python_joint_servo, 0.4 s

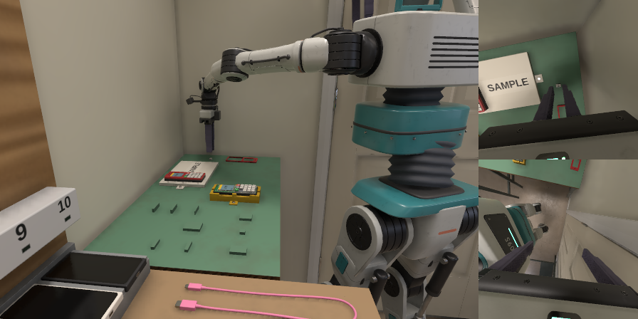R joints 152 7 -105 76 150 -108 0, 313 -27 504, -4 -11 -99, 92 -40 1, 128. L joints 85 41 -105 42 -79 75 -118, 583 454 50, 0 0 -100, 89 -46 0, 22. Torso joints 388. Base. Camera -617 717 388, 91 -30 -30, -31 -95 0
right.servo_j([2.662, 0.127, -1.838, 1.333, 2.625, -1.881, -0.004])
right.gripper.move(0.128)
left.servo_j([1.478, 0.723, -1.838, 0.734, -1.373, 1.303, -2.059])
left.gripper.move(0.022)
torso.move(0.388)
base.move(0.000, 0.000, 0.000)

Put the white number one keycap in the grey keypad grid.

left.servo_j([1.433, 0.698, -1.831, 0.686, -1.367, 1.272, -2.074])
